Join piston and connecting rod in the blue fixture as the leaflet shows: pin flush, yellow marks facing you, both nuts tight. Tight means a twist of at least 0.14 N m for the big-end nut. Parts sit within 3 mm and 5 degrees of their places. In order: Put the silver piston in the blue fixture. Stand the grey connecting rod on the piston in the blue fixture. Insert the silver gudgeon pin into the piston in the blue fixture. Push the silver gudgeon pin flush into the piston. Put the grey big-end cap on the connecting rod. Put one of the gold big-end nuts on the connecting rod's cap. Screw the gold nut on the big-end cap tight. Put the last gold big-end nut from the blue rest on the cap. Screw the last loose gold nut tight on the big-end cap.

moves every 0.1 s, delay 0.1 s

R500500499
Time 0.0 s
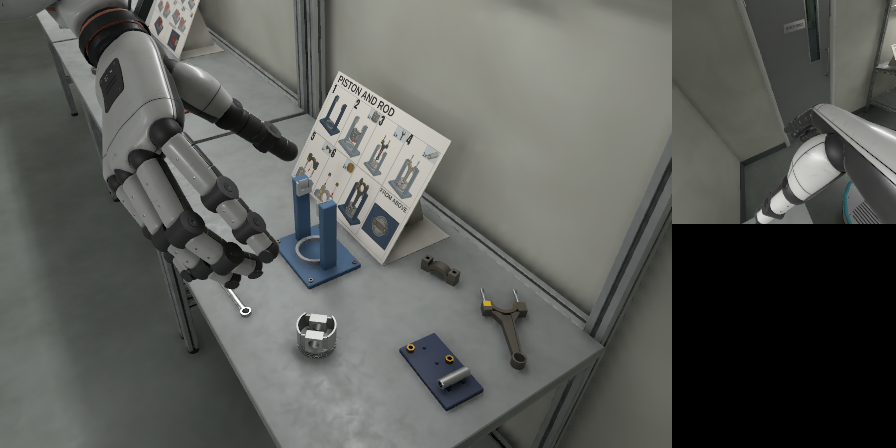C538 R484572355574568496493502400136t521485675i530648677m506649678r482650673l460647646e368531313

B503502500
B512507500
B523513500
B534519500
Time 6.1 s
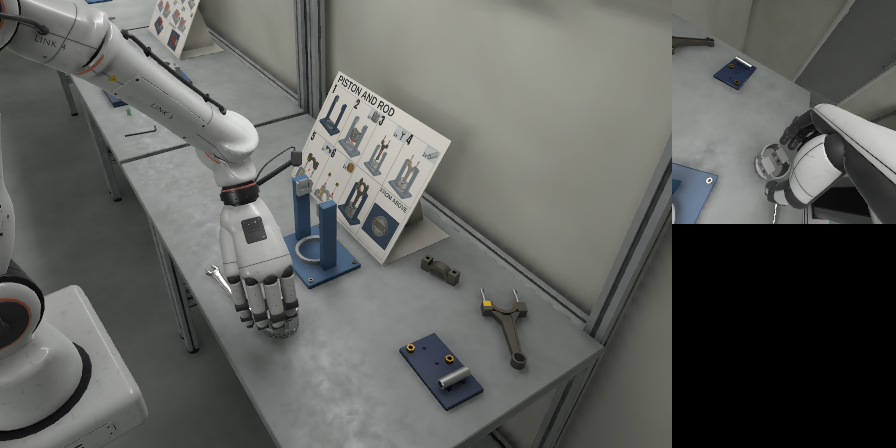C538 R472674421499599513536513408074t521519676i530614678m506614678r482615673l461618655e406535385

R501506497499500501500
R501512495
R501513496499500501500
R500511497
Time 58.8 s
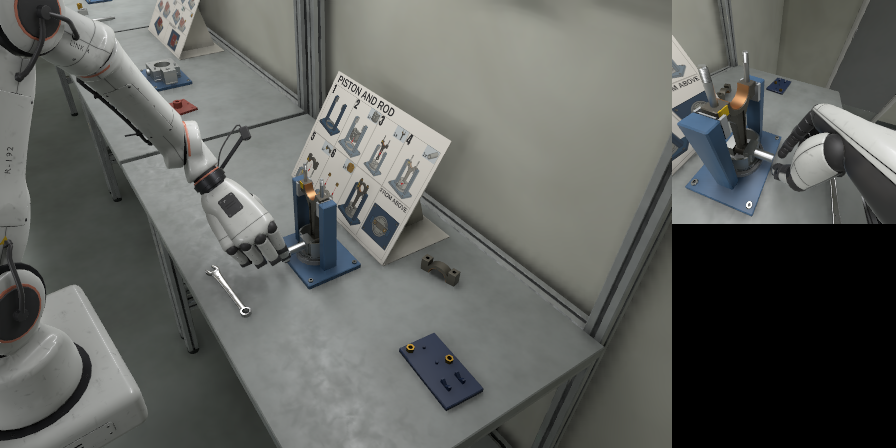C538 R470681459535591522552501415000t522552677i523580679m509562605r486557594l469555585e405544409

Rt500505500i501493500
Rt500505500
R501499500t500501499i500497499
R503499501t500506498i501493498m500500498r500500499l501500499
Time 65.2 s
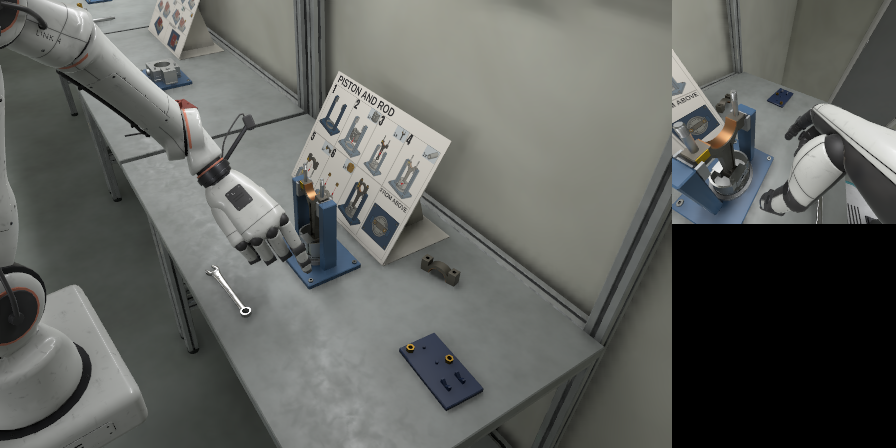C538 R480671446528593523563501422072t522502676i522630678m509562605r486557594l470555585e404537392

R546502470497491502500t500504500i500498500m499500500r499500500l501500500
R548500475498493501500t500506500i500495500
R550499479499495500500t500498500i500502500m500500501r500500501
R552499485499497500500i500501500
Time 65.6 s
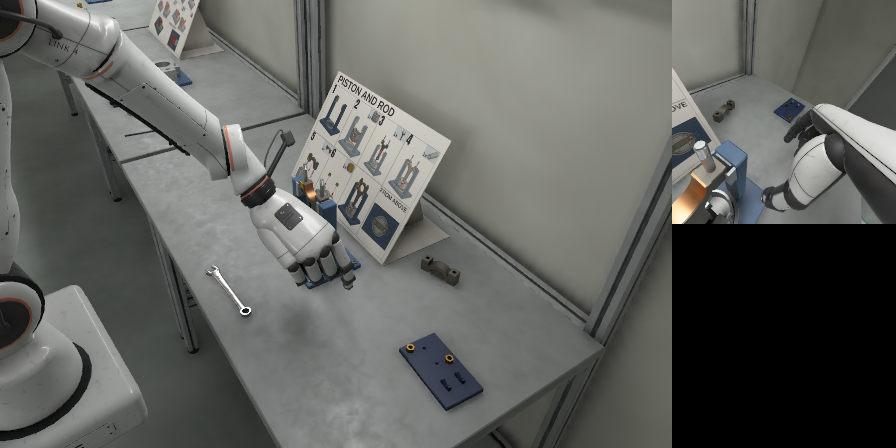C538 R503672435520595523572502431064t522508677i522625678m508562606r486557594l470555585e411537388

R553500491499498499500
R553500498499499499500
R552500505
R550501513
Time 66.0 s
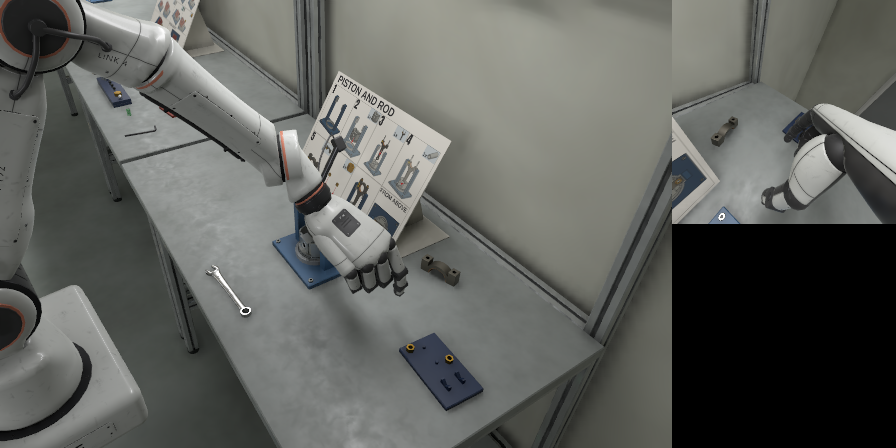C538 R526672436519595523574502432065t521507677i522626678m509562606r486557594l470555585e423542392

R549503519
R547504524500500498500
R543505527
R536506527
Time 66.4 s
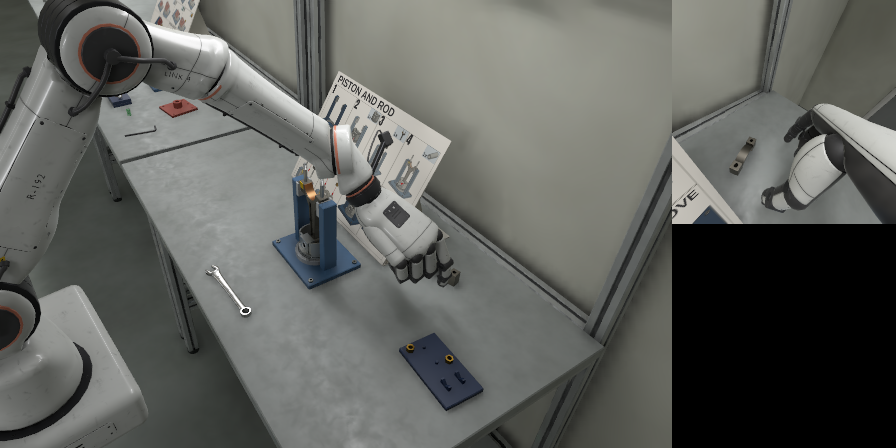C538 R544675445519596522574501432065t521507677i522626678m509562606r486557594l470555585e436553400

R529506525
R522504520501499499500
R515502514
R507500507
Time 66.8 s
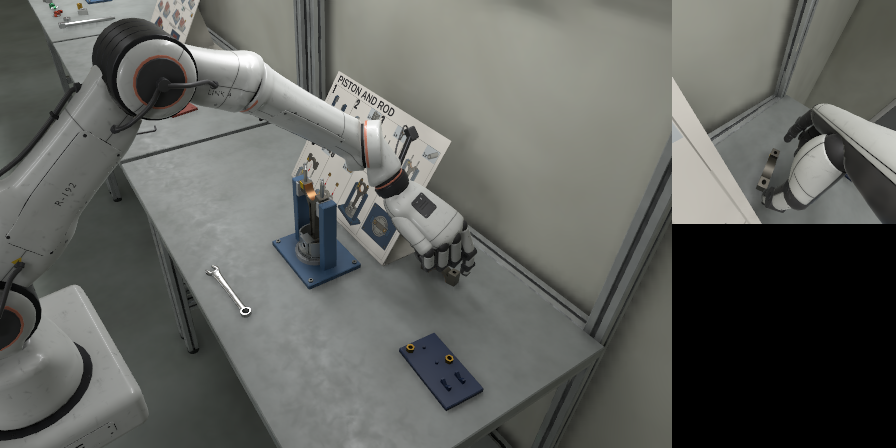C538 R554677454519596523574501433065t521507677i522626678m509562606r486557594l470555585e443562405

R501500503
hold
hold
hold
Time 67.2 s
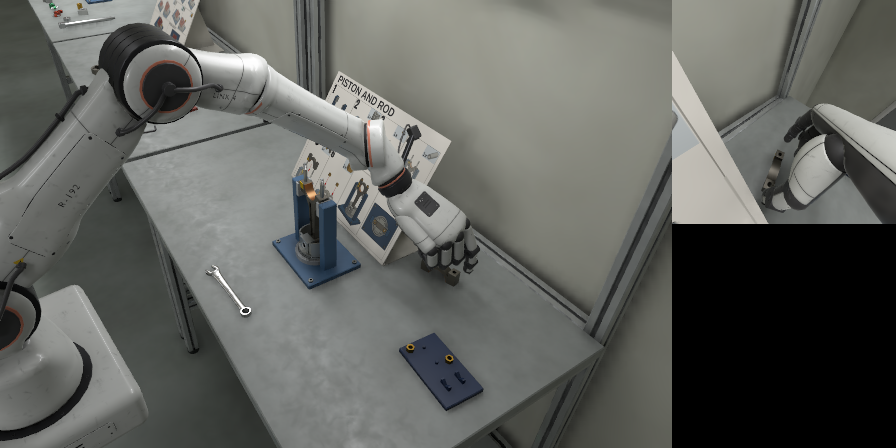C538 R555677455520595523574501433065t521507677i522626678m509562606r486557594l470555585e443563406

hold
R500498500
hold
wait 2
R499506500499500499500
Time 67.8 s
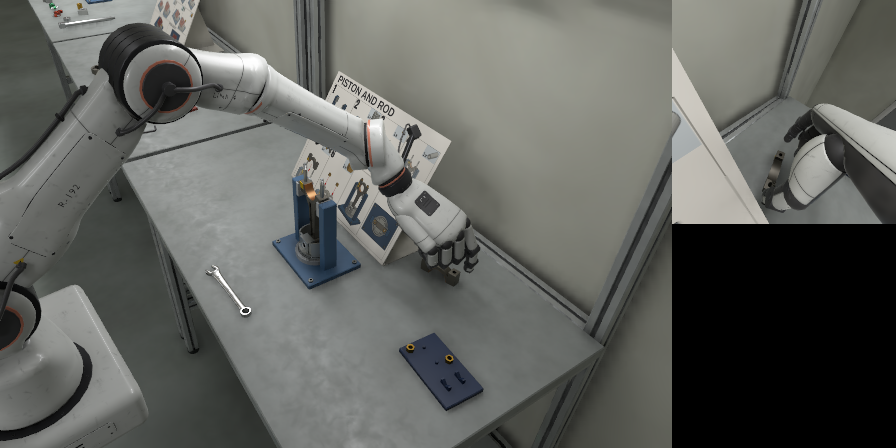C538 R555677455520595523574501433065t521507677i522626678m509562606r486557594l470555585e444563406

R499513501
R499516502499500499500
R499513501
R499510500
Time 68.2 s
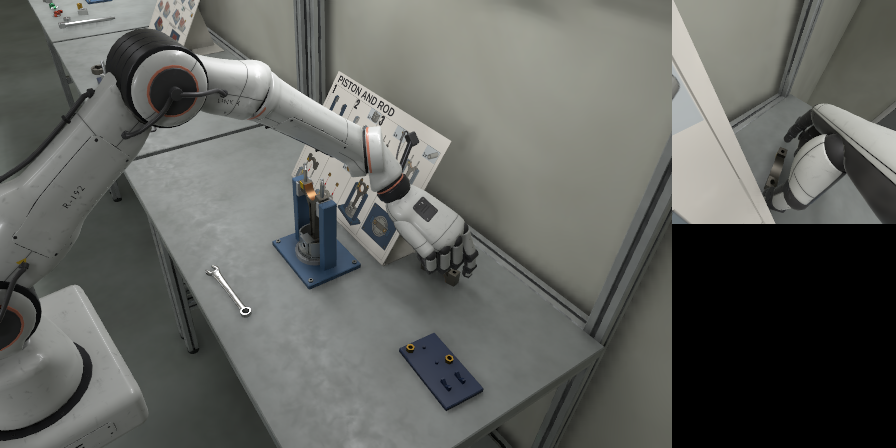C538 R555683456521595522574499433065t521507677i522626678m509562606r486557594l470555585e445566408

R499509499
R499508499
R499506499
R500503499
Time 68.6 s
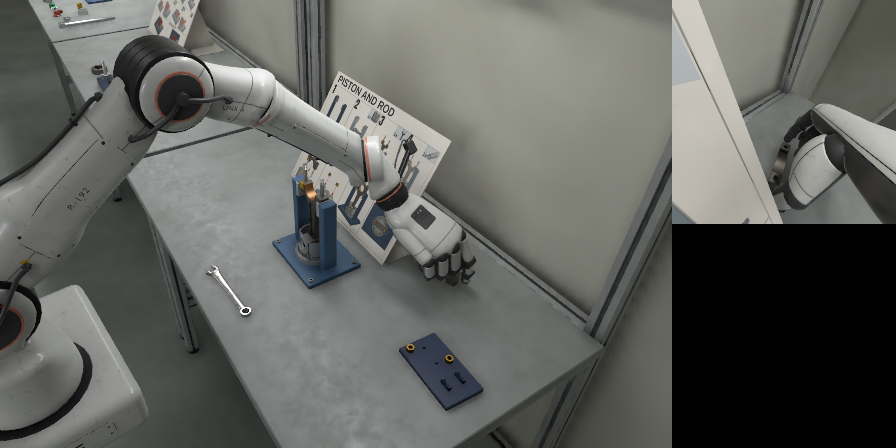C538 R555687456521595522574499433065t521507677i522626678m509562606r486557594l470555585e446568409

hold
hold
R499499499
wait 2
Rt500504500i500495500
Rt500510500i500490500
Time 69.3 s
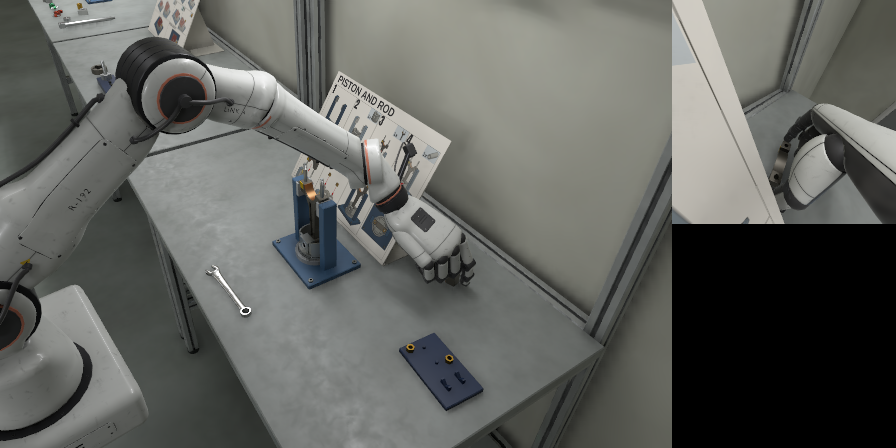C538 R555688456521595522574499433065t521507677i522626678m509562606r486557594l470555585e446568409

Rt500511500i500489500
Rt500509499i500491496
Rt500504499i500499500
Rt500513499i501486500m500500497r500500498l500500498
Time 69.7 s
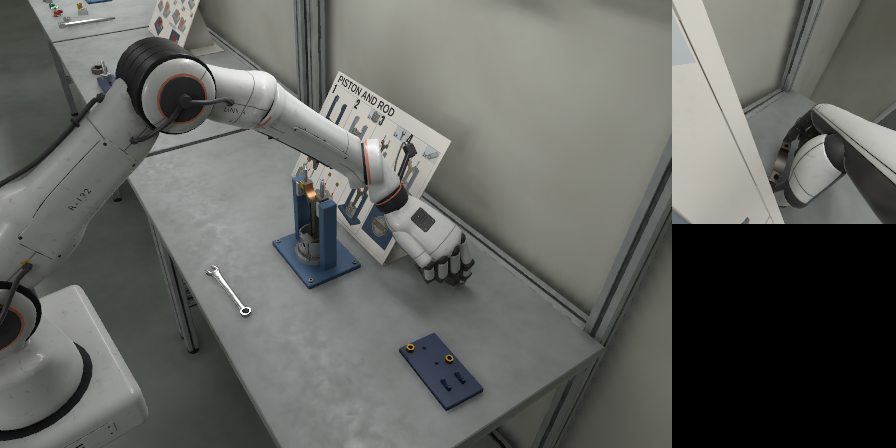C538 R555688456521595522574499433053t522515677i521616676m509562606r486557594l470555585e446568409

Rt502529497i503470498m500499495r500500496l500500496
Rt503539493i504459492r500500496l501500496
Rt503540493i504460492m500500495r500500496l501501496
Rt503543491i504457490m500500495r500500496l501501496
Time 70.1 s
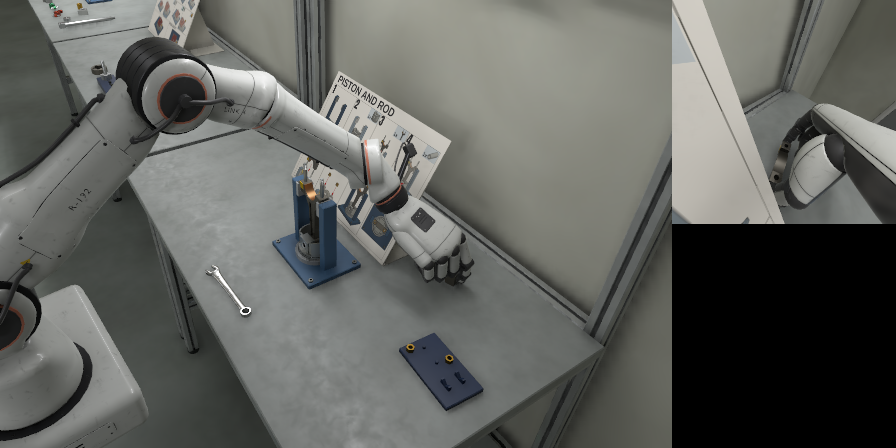C538 R555688456521595522574499433050t521517676i522615678m509561600r486557589l470556580e446568409

Rt503542492i504458491m500500496r500501496
Rt503539493i504461492m500500496r500501496l500501497
Rt502536494i503464493m500500496r500501496l500501497
Rt502534495i503466494m500500496r499501496l500501497
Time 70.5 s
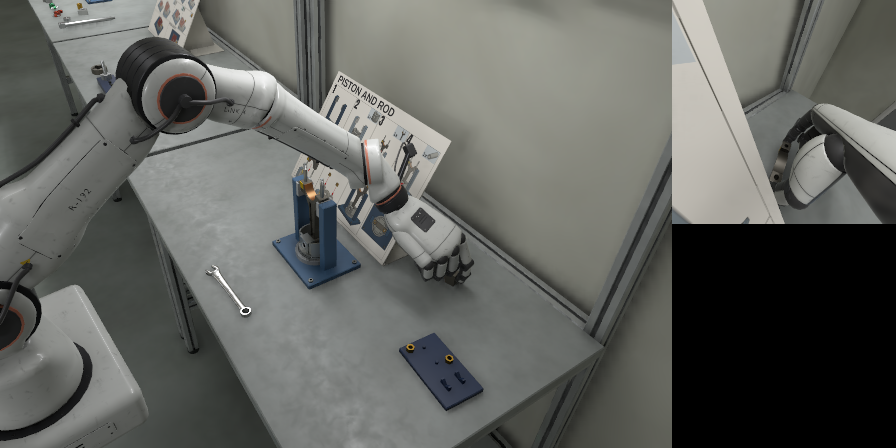C538 R555688456521595522574499433050t521517677i522615678m509561595r486558585l470557576e446568409

Rt502532495i503467494m500501496r499501497l500501497
R499495499t502530496i504469495r500501497
R499487499i503470495m500502498r500502498l500501498
R499479499499499499500t502529496
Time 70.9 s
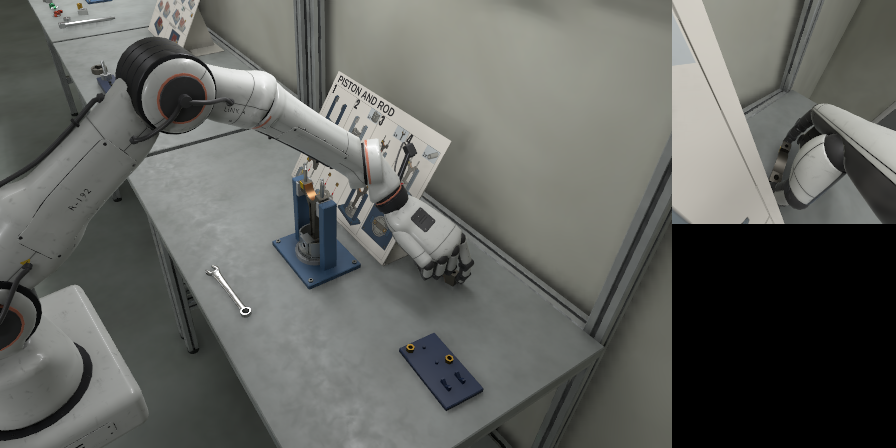C538 R555687456521595522574499433051t521516677i522615678m509562590r486559580l469559573e446567408

R499474499499497498500r499502499
R499476498498493496500
R499480496497489493500t501529496i503471496m500501499
R498484496497487492500
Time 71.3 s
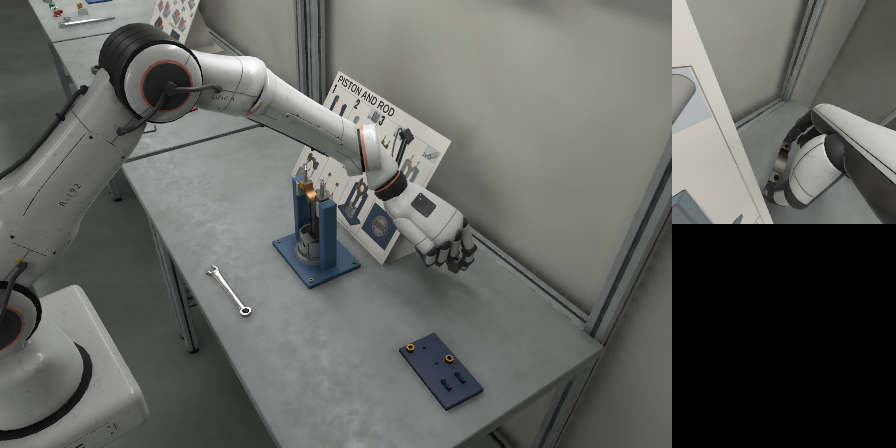C538 R555677455524595521579493439051t522516677i521615678m509563589r485561579l469559572e441560405

R497483497497486491500
R495481498498486490500
R494481499499486490500
R493480500499485490500
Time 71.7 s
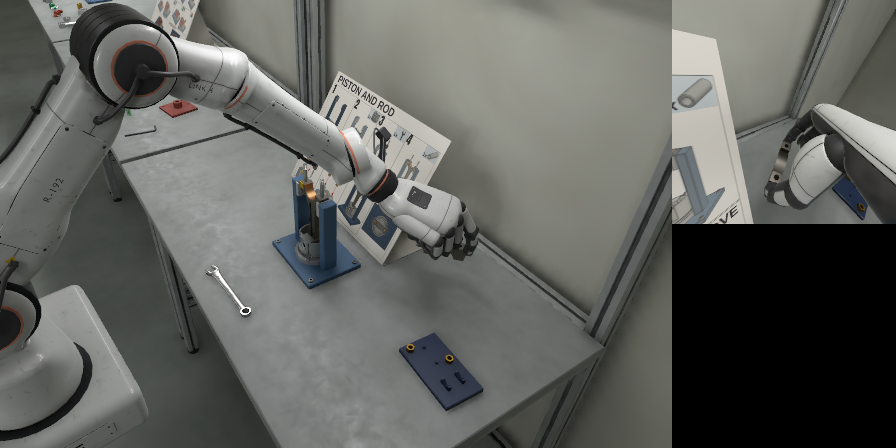C538 R554669454532592523588479458052t521516677i521615678m509564589r485561579l469559572e436553400

R492480500499484490500
R491478501500484490500
R490478502501485491500
R488477504502485492500
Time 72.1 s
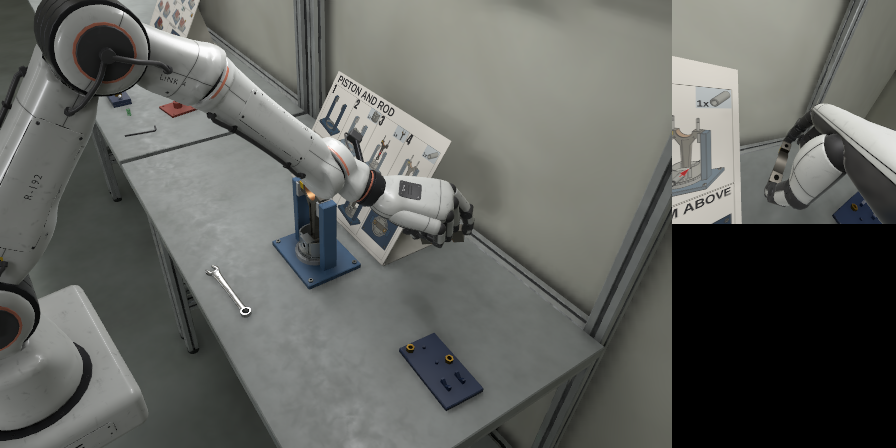C538 R550659455540586531592464483052t521516677i521615678m509564589r485561579l469559572e431547394

R487476506502484493500
R485474507503483493500
R483473508503483494500
R482474509503483495500
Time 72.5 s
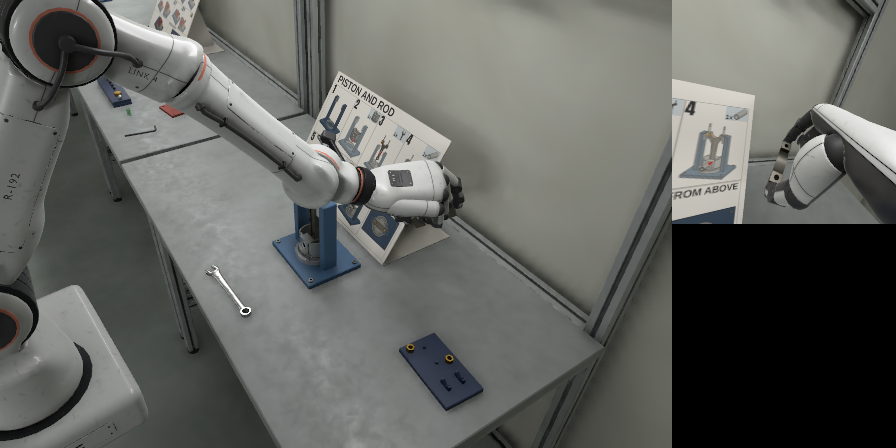C538 R544650459540582541590456501052t521516677i521615678m509564589r485561579l469559572e425542387

R482475510503482497500
R481477510502482498500
R481478510501482499500
R481480510501483501500
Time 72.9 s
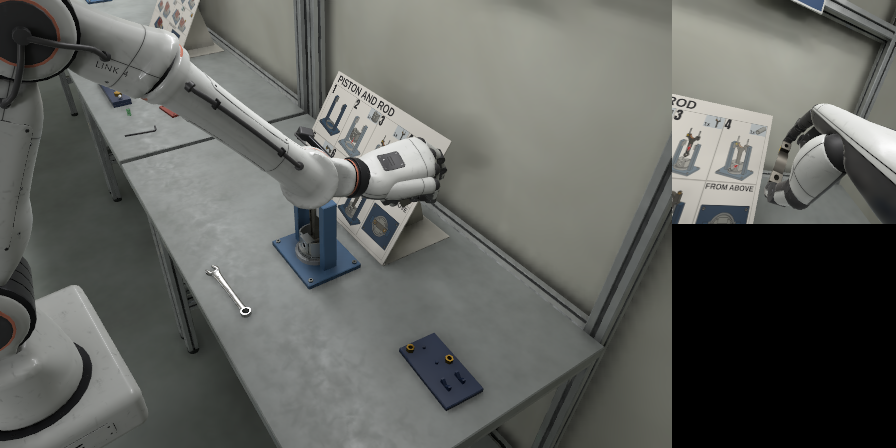C538 R536640464532579552584451523052t521516677i521615678m509564589r485561579l469559572e421539382

R481481510501483502500
R481482509500482502500
R482483509499481502500
R482486508498482503500
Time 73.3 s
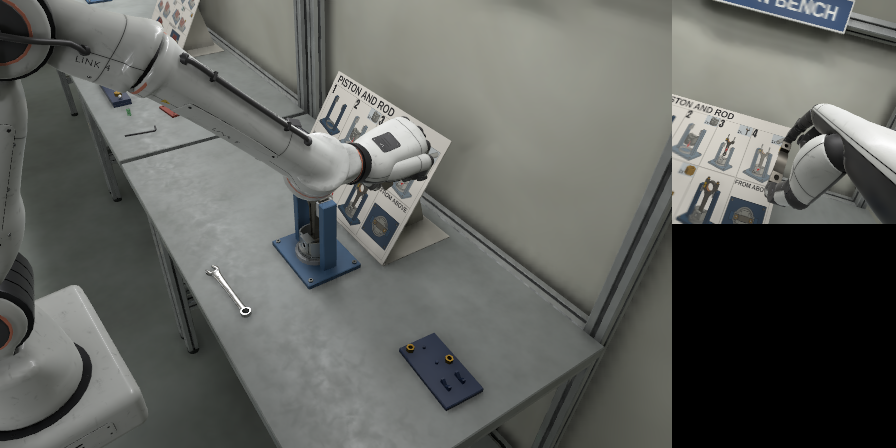C538 R527633469516580557576453544052t521516677i521615678m509564589r485561579l469559572e419537379

R482488507498482503500
R483489507497481503500
R484490506496481503500
R485491505496482503500
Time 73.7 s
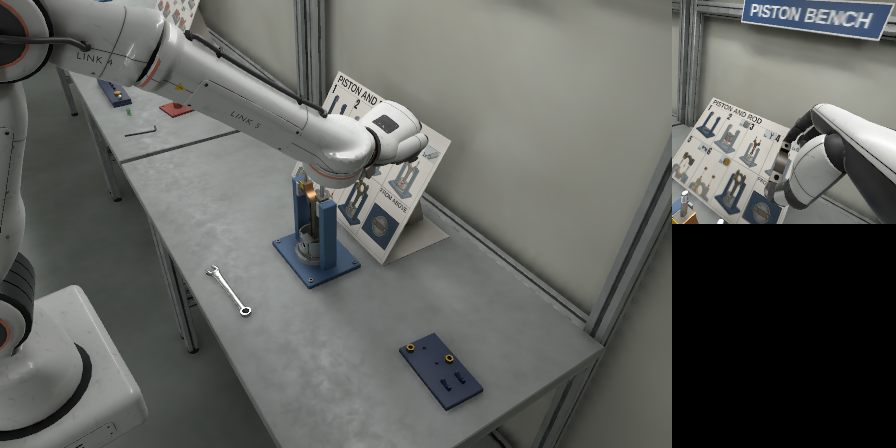C538 R518629472497583555563459566052t521516677i521615678m509564589r485561579l469559572e421538378

R485492505496482503500
R486494505495482502500
R486495504495482501500
R486495503495483501500
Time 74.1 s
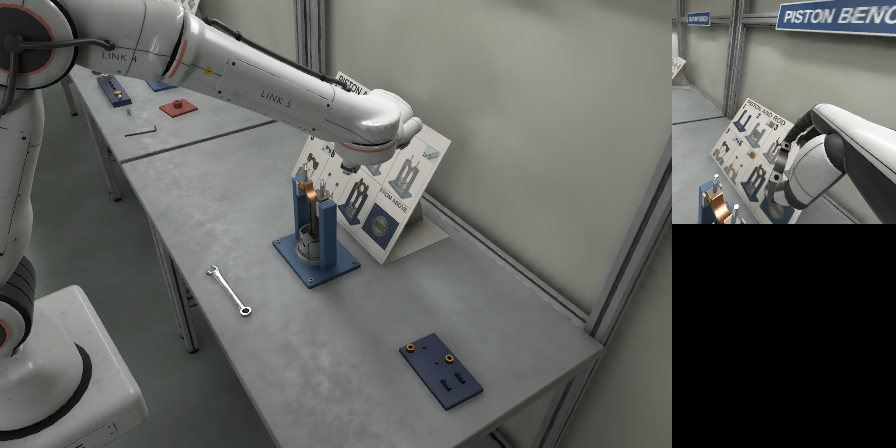C538 R511627474481587545545467583052t521516677i521615678m509564589r485561579l469559572e426541380

R486496503495483502500
R487497504495482501500
R487498503494482501500
R487498502494483500500
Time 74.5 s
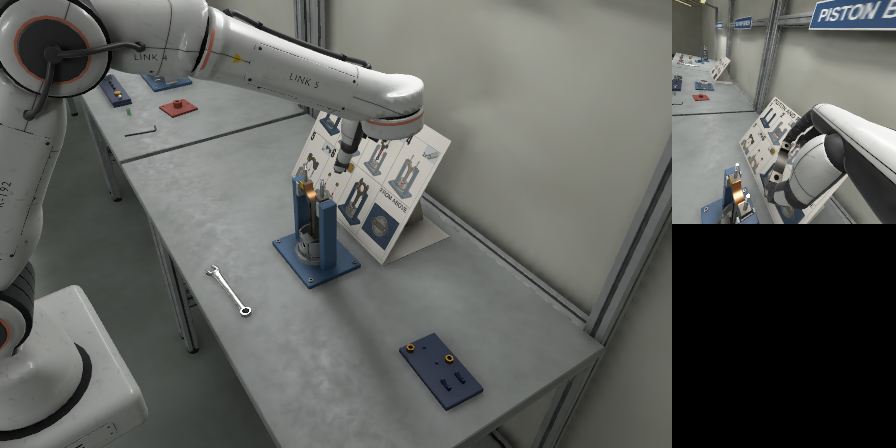C538 R504627474469591529519476595052t521516677i521615678m509564589r485561579l469559572e433545384

R488499502495483500500
R487500502495482500500
R488501501495483499500
R488500500495483498500
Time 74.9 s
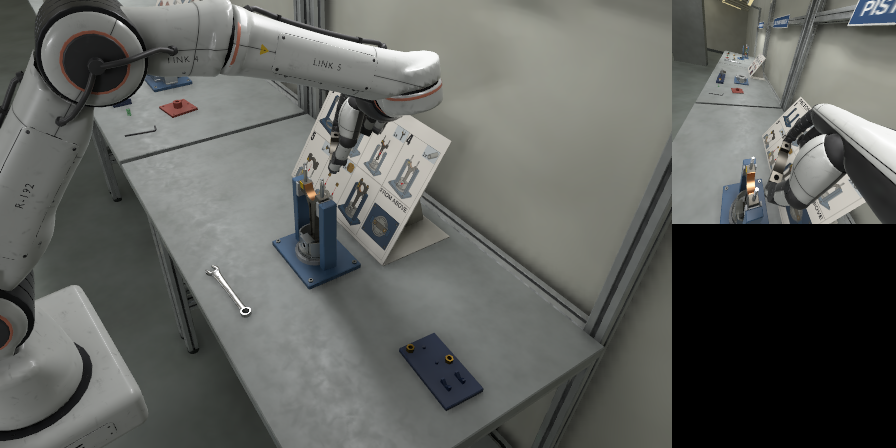C538 R499627474465593514496484599052t521516677i521615678m509564589r485561579l469559572e438550389

R487501500494483498500
R488502500494483498500
R488502500495483498500
R489502498495483498500
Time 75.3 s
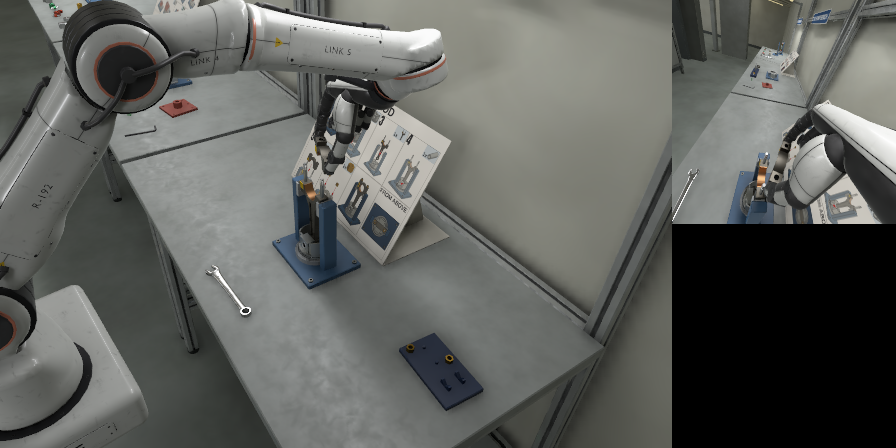C538 R494628473467594497470493595052t521516677i521615678m509564589r485561579l469559572e441555395

R489502498496485498500
R491502499496487498500
R493501499497490498500
R495501499498494499500
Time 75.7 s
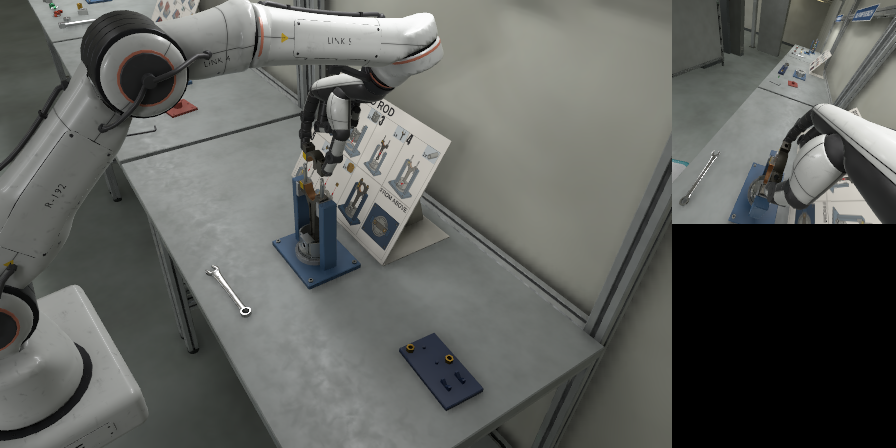C538 R490630472473595484450500587052t521516677i521615678m509564589r485561579l469559572e442558400

R497500499499497500500
hold
hold
hold
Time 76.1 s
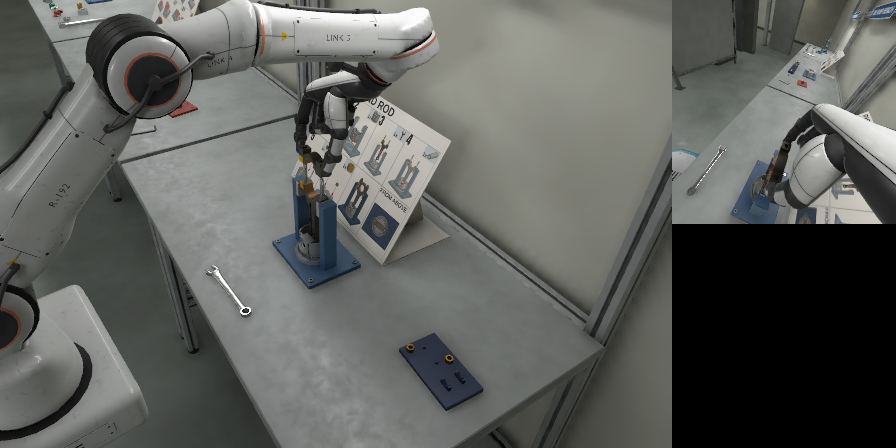C538 R489630472474595482447502585052t521516677i521615678m509564589r485561579l469559572e442559401

hold
hold
R498499498
hold
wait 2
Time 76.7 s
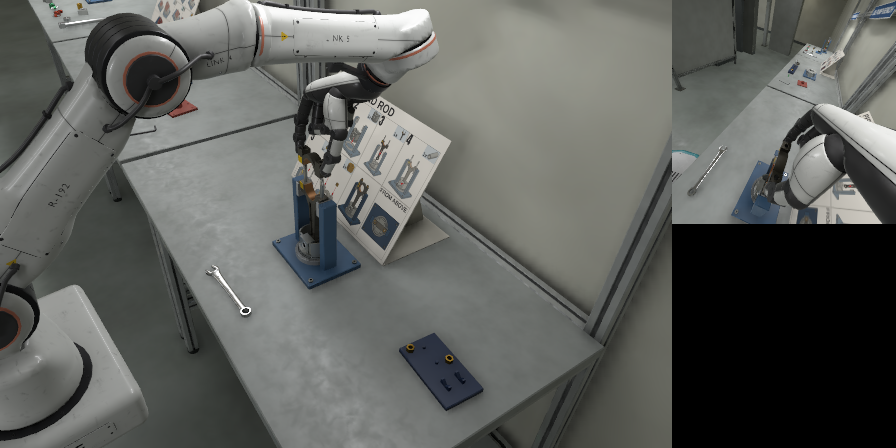C538 R489630472474595482447502585052t521516677i521615678m509564589r485561579l469559572e442558401

R500499499501500500500
R500499497502501500500
R499500496503501500500
R499501497503501500500
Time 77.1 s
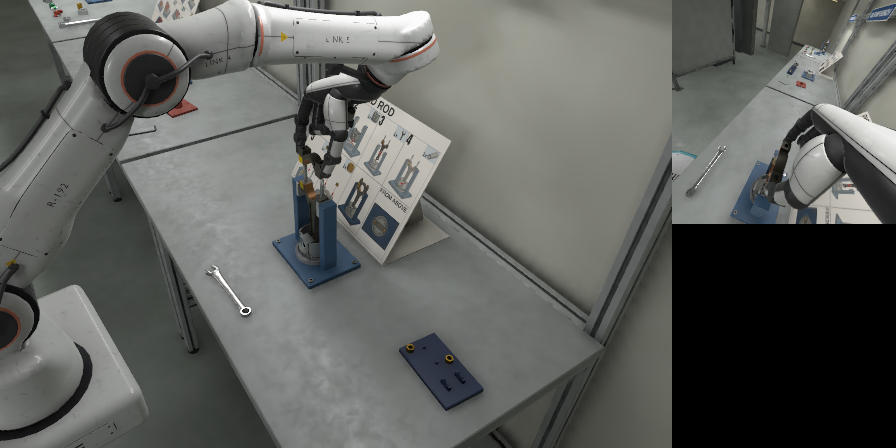C538 R489631471474595485448499585052t521516677i521615678m509564589r485561579l469559572e442557399

R499502498
R499502499
R499502499
R499503499
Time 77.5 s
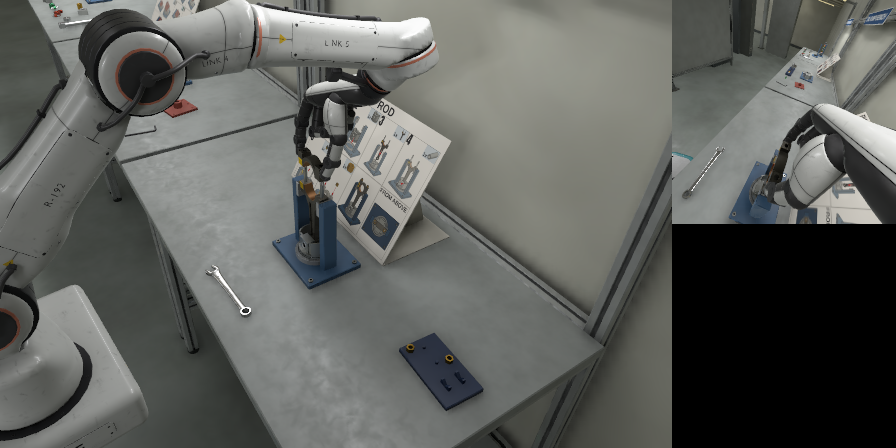C538 R489632471474595486448498585052t521516677i521615678m509564589r485561579l469559572e441557399

R500504499
R500504499
R499504499
R499504499
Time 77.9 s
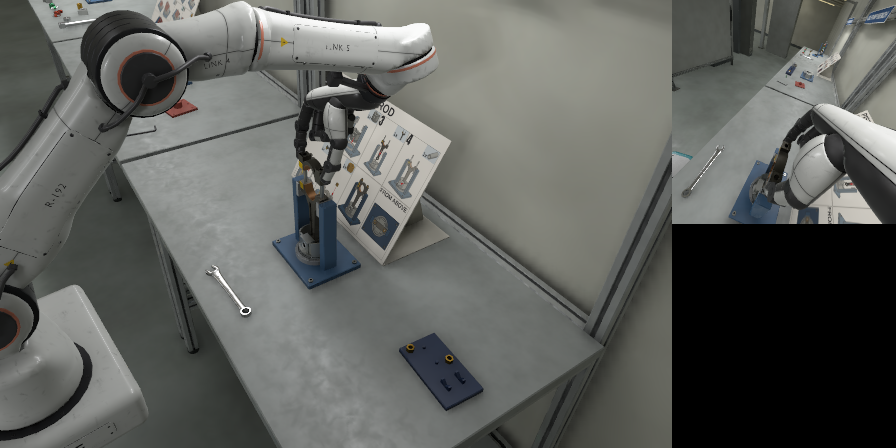C538 R489634471474595486448498585052t521516677i521615678m509564589r485561579l469559572e442557399

R499504499
R500504499
R500505499
R499504499
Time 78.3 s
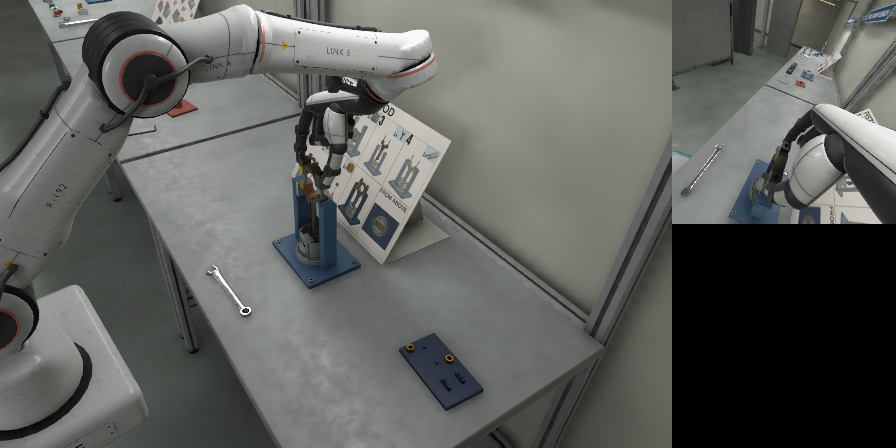C538 R489637471474595486448498585052t521516677i521615678m509564589r485561579l469559572e442558399

R499504499
R499504499
R500504499
R500504499
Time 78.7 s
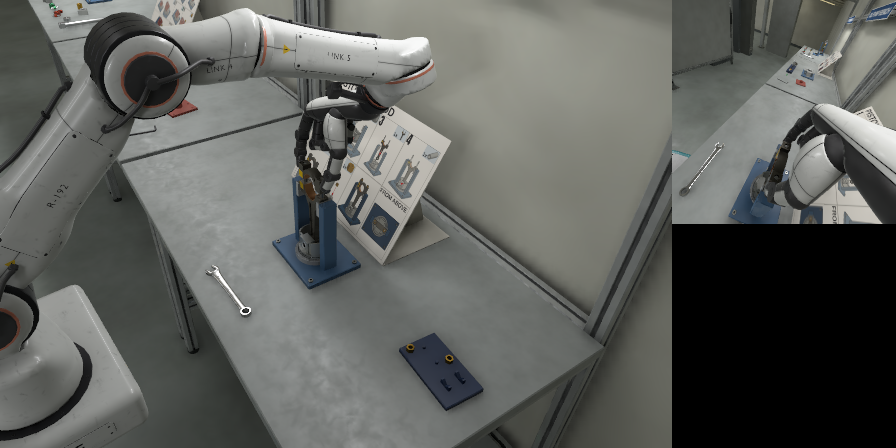C538 R489639471474595486448498585052t521516677i521615678m509564589r485561579l469559572e443558400

R500504499
R499504499
R499504499
R499503499
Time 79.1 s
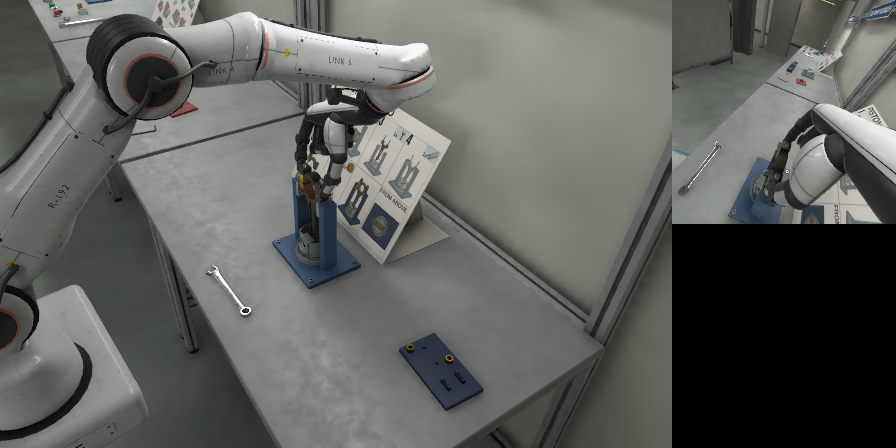C538 R489642471474595486448498585052t521516677i521615678m509564589r485561579l469559572e443559400

R499502499
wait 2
R500499499
hold
R499499499
hold
Rt501517498i501482498
Rt500503500i500497500
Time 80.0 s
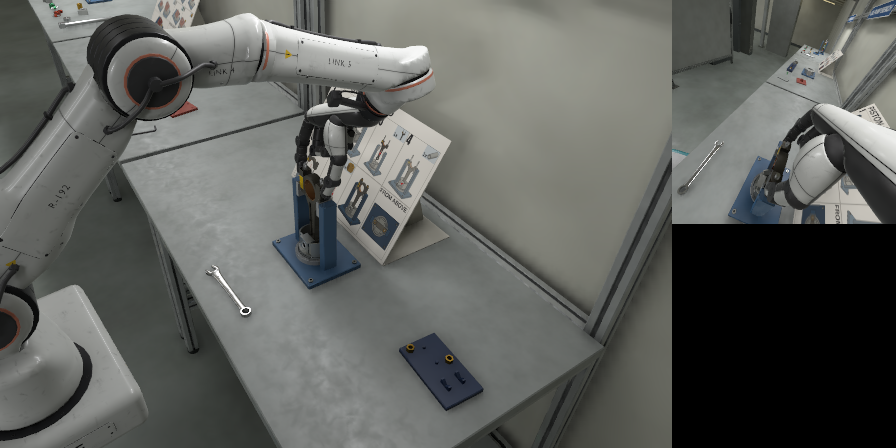C538 R489642471474595486448498585054t521515676i521616678m509564589r485561579l469559572e443559400

Rt500499500i500501500
Rt500499500i500502500
Rt500499500i500502500
Rt500498500i500502500
Rt500493500i500507500m500499505r500499502l501498503
Rm500497510r500499505l500498504
Rt501497500i501504500m500497511r501496507l501497508
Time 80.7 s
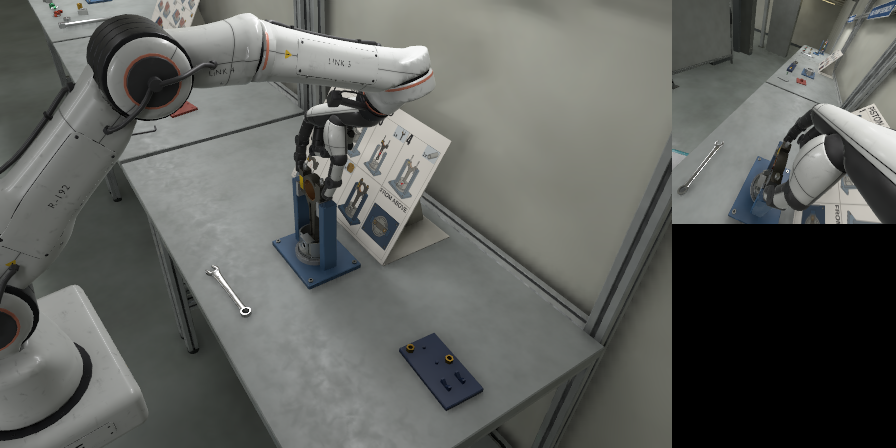C538 R489642471474595486448498585063t521508676i521624678m509563594r486560582l469557574e443559400

Rm500500509r500498509l501499506
R500497499t500501500m500501506r500500506
R499492499m500501504r500501505l501500502
R499487499r500500503l500500502
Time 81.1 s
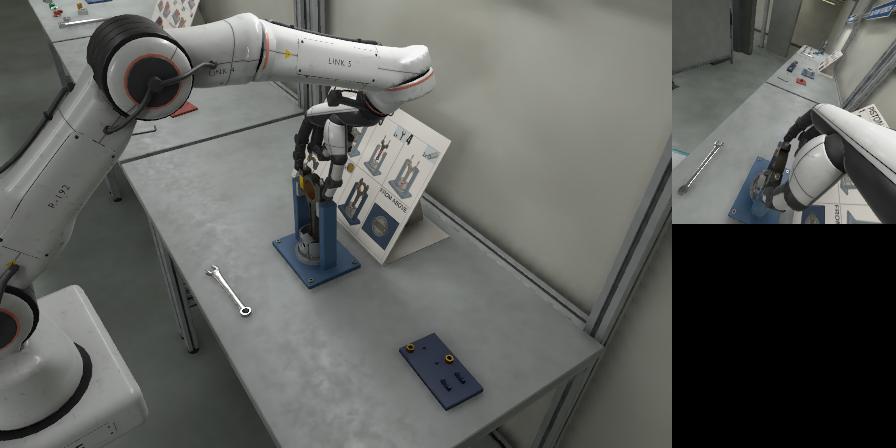C538 R489641471474595486448498585063t521508676i522624678m509562604r486558591l470556581e443558400

R499483499m500500501l500500502
R500480499r500499502l500500502
R500474499l501500502
R499476499
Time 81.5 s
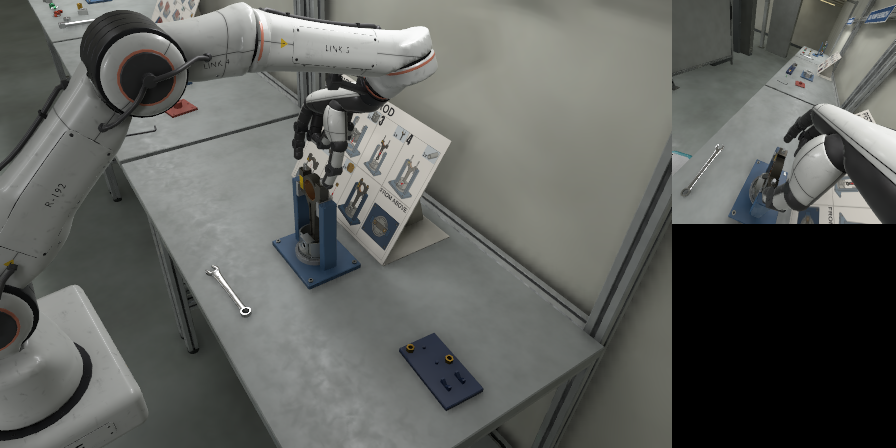C538 R489632471474596486448498585063t521509676i522624678m509562605r486557594l469556584e441557399

R499486499
Rm500500501l500499501
hold
hold
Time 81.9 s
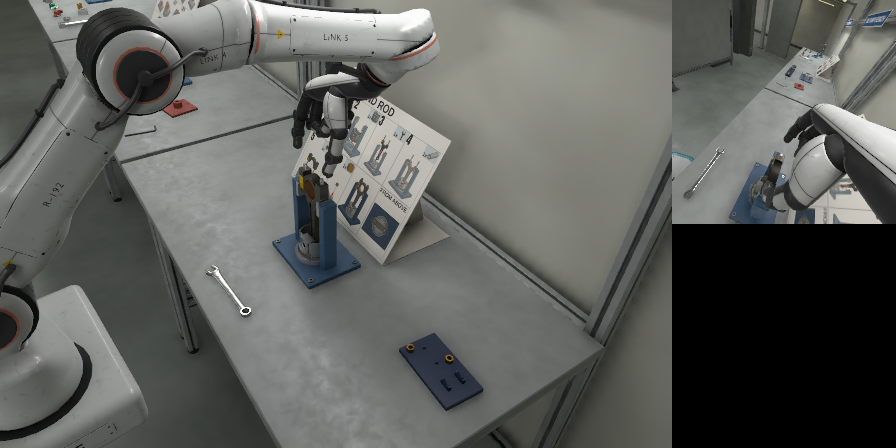C538 R489629471474595486448498585063t521509676i522624678m509562606r486557594l470555585e441556399

R512499490501504500500t500505500i499495500
R525500481502508499500t500511500i499490500
R534505471503511498500t500512497i500488497
R535511467503511498500t500511493i500488490
